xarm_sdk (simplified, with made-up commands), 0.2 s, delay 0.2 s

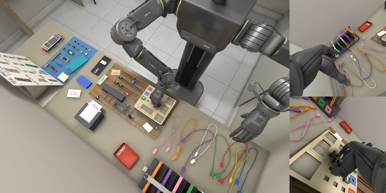R 442 -17 872, -2 1 -100, 100 2 -2, 12, tips 15 22 90, 14 56 91, 6 37 62, -8 34 54, -18 33 49. L 424 333 1129, 0 0 -100, -100 0 0, 81, tips 13 10 103, 18 -89 104, 3 -90 105, -11 -90 102, -24 -88 86. Base. Camera 711 111 1738, -28 -23 -93, -58 81 -3
right.set_servo_cartesian([441.5, -17.0, 872.2, -179.0, -0.6, 91.0])
right.set_gripper_position(128)
right.move_thumb(14.5, 21.9, 90.4)
right.move_index(14.4, 56.4, 91.4)
right.move_middle(5.7, 36.7, 61.6)
right.move_ring(-8.2, 34.2, 53.9)
right.move_little(-17.7, 32.7, 48.6)
left.set_servo_cartesian([423.5, 332.6, 1129.2, 179.9, -0.1, -90.0])
left.set_gripper_position(850)
left.move_thumb(12.6, 10.4, 103.3)
left.move_index(17.7, -89.1, 104.2)
left.move_middle(3.4, -89.5, 105.2)
left.move_ring(-10.5, -90.1, 102.1)
left.move_little(-23.7, -87.9, 85.7)
base.move(0.0, 0.0, 0.0)

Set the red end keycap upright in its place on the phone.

right.set_servo_cartesian([452.9, -58.1, 884.4, -179.3, -0.6, 74.8])
right.set_gripper_position(189)
right.move_thumb(13.5, 18.2, 90.4)
right.move_index(13.4, 60.8, 91.4)
right.move_middle(5.7, 36.7, 61.8)
right.move_ring(-8.2, 34.2, 54.9)
right.move_little(-18.1, 32.7, 49.7)
left.set_servo_cartesian([423.5, 332.4, 1129.3, 179.9, -0.1, -90.0])
base.move(-0.1, -0.2, 0.0)
